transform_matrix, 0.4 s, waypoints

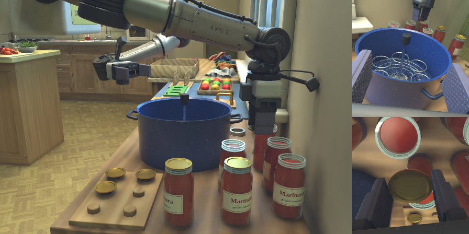R 633 -375 165, 0 1 -100, 13 -99 -1, 50. L 273 -55 229, 83 -56 0, -56 -83 0, 86. Base. Camera 535 -1065 378, -13 95 -28, 99 13 0
right matrix: 0.991 0.133 -0.003 0.633 0.133 -0.991 0.007 -0.375 -0.002 -0.007 -1.000 0.165; gripper: 0.050
left matrix: 0.001 -0.565 0.825 0.273 0.004 -0.825 -0.565 -0.055 1.000 0.004 0.001 0.229; gripper: 0.086
base: 0.000 0.000 0.000

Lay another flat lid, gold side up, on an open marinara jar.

right matrix: 0.991 0.134 0.001 0.678 0.134 -0.991 -0.003 -0.363 0.001 0.003 -1.000 0.164; gripper: 0.046
left matrix: 0.002 -0.566 0.825 0.273 0.004 -0.825 -0.566 -0.055 1.000 0.004 0.001 0.229
base: 0.000 0.000 -0.001
